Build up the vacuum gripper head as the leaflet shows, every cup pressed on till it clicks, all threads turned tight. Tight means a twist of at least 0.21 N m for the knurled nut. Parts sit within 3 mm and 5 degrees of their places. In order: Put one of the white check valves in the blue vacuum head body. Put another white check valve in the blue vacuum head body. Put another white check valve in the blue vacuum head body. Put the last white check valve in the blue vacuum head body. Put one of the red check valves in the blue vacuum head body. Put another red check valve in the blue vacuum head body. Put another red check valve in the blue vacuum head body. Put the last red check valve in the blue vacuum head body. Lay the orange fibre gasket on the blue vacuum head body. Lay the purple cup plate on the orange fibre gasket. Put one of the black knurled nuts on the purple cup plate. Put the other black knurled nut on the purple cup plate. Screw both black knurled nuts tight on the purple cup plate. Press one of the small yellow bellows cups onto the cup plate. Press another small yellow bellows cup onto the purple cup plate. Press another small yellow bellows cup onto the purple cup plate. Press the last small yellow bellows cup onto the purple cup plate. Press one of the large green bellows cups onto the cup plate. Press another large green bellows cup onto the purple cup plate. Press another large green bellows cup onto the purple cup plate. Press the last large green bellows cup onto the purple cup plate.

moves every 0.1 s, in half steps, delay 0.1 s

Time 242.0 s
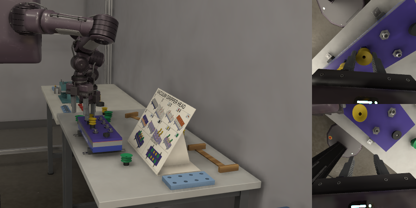C513 R421613672500600500591500458047e452518611 L426631711500600500542500591039e402530774

hold
L498492501
L496466501
L497442503
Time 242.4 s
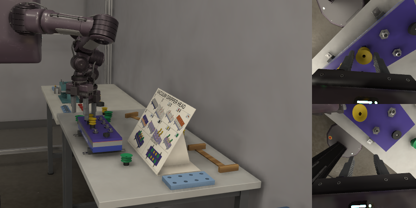C513 R421613672500600500591500458047e452518611 L426629711500600500542500591048e402530774

L497444522
L497460546501500502509
L498478573
L501490593500500500500
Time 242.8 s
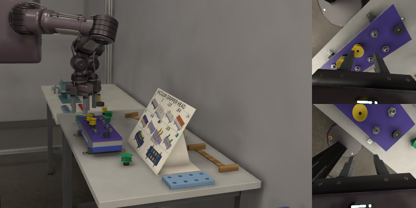C513 R421613672500600500591500458047e452518611 L426618718500600500542500591048e399523779

L500500602
L498506603
L500510602e446486545
L502510601e450486537
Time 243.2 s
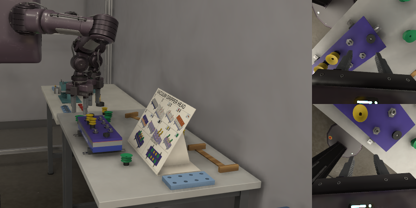C513 R421613672500600500591500458047e452518611 L426619741500600500542500591057e387520793

L502512599e452490532
L499516598
L502516599
L502516601
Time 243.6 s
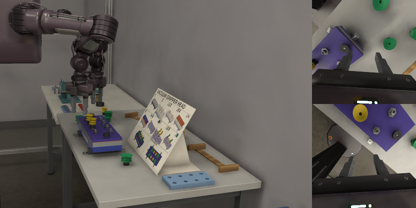C513 R421613672500600500591500458047e452518611 L427622764500600500542500591057e375518801

L502516599
L499516598
L501518597
L502518599
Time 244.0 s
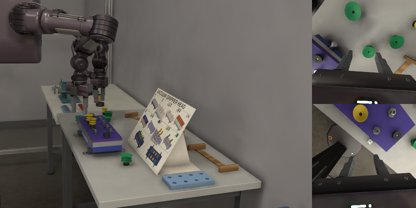C513 R421613672500600500591500458047e452518611 L427626786500600500542500591057e367518804

L502516599
L501518597
L501518597e516508492
L503518597e528512488
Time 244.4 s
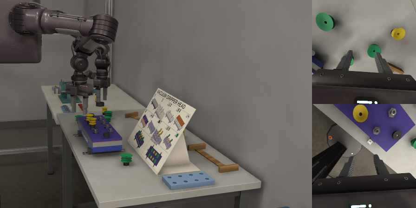C513 R421613672500600500591500458047e452518611 L428631809500600499542501591057e365519805

L503518597e532518482
L501520593e545526478
L501520580
L501520561
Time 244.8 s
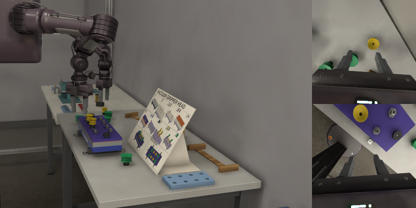C513 R420613672500600500591500458047e452518612 L428636831500600499542501591057e372523802

L499510532
L498500507
hold
hold
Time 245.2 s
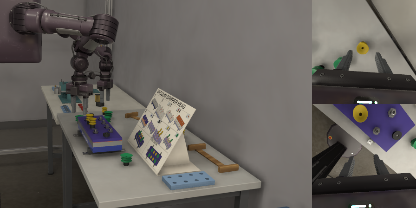C513 R421613672500600500591500458047e452518611 L429638837500600500542500591057e377528798

hold
hold
hold
L495496493
hold
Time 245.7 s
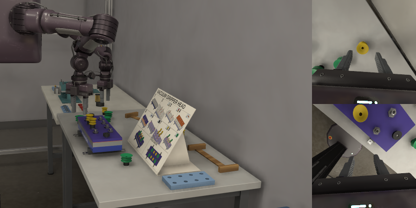C513 R421613672500600500591500458047e452518611 L429638837500600500542500591057e377528798

hold
hold
hold
L500524494
L501548491
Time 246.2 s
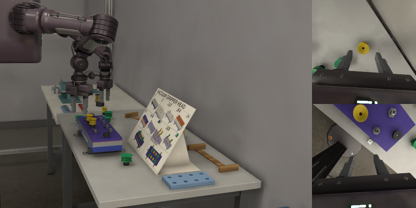C513 R420613672500600500591500458047e452518611 L428638837500600500542500591057e376527798

L499548492
L498538494
L497534497502500499500
L497530497
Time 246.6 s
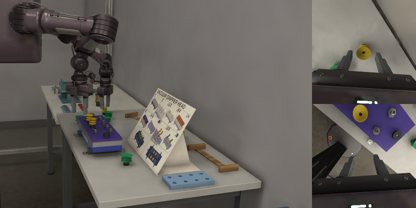C513 R421613672500600500591500458047e452518611 L429648836500600500542500591057e381536793

L496516495
hold
hold
L497496497500500500469
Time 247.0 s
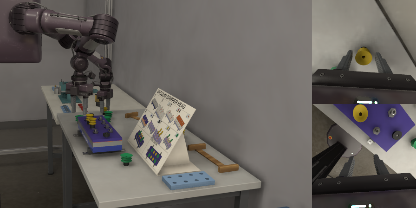C513 R421613672500600500591500458047e452518612 L429653836500600500542500591057e383541789

hold
hold
hold
hold
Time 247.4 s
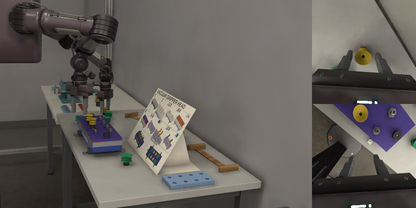C513 R421613672500600500591500458047e452518612 L429653837500600500542500591053e384542788

hold
hold
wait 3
L494494494
hold
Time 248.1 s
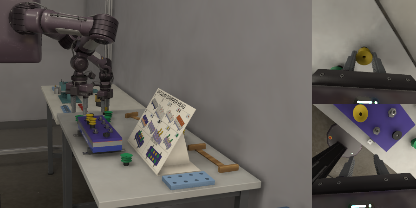C513 R421613672500600500591500458047e452518612 L429653837500600500542500591037e384542788

hold
hold
L496470495
L497448491
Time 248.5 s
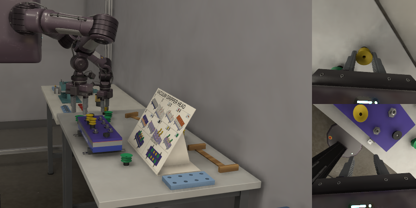C513 R420613672500600500591500458047e452518612 L429653836500600500542500591037e383541789

L497438473
L498442448
L504446422
L507456402
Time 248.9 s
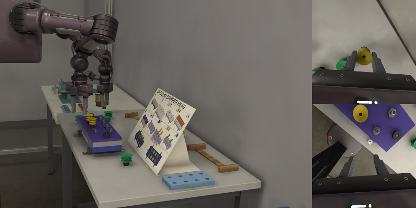C513 R420613672500600500591500458047e452518612 L429641831500600500542499591036e375528799

L508464393
L510468390
L510472390
L508476393
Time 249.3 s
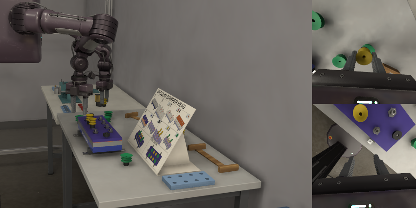C513 R421613672500600500591500458047e452518611 L431633809500600501542499591036e369521803

L508478393
L510478390
L510480390
L508482391e541496479
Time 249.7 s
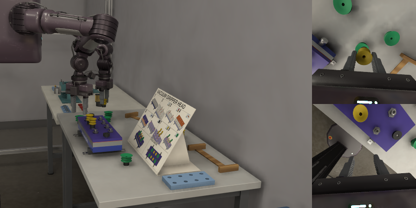C513 R420613672500600500591500458047e452518612 L434628785500600500542500591036e372521802

L510482390
L510482390
L510484390
L508486391
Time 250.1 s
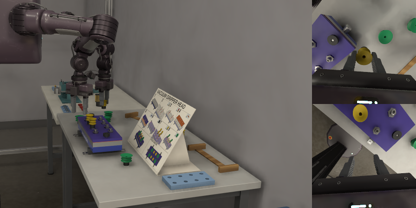C513 R421613672500600500591500458047e452518611 L437624761500600500542500591036e381521796

L508488391
L508490391
L508492393
L509500395
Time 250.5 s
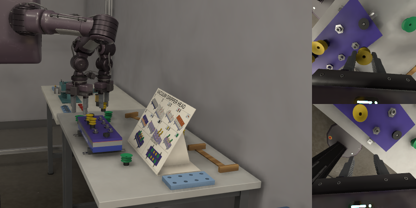C513 R421613672500600500591500458047e452518611 L439622737500600500542500591036e394523786

L506512415
L504518439
L500512470
L498504494499500498500
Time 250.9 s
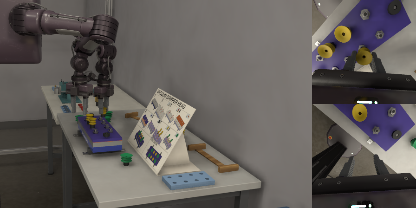C513 R421613672500600500591500458047e452518612 L441624718500600500542500591036e403527774

L497500503
hold
hold
hold
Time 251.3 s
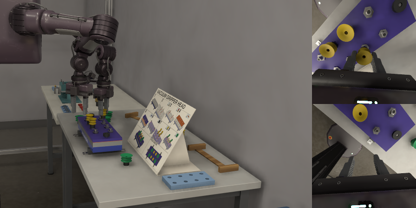C513 R421613672500600500591500458047e452518611 L441625717500600500542500591036e403528773

hold
L499500504
L500500506
hold
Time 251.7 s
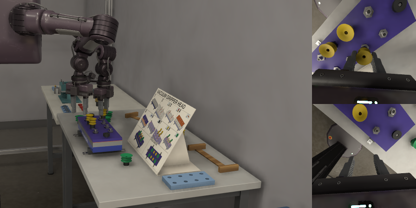C513 R421613672500600500591500458047e452518611 L441625717500600500542500591036e403528773

L498500501
hold
hold
hold
L499502498
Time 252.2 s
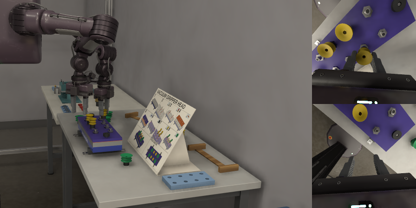C513 R421613672500600500591500458047e452518611 L442625717500600500542500591036e403528773

L499506498
L498508501
L498508501
L497510499
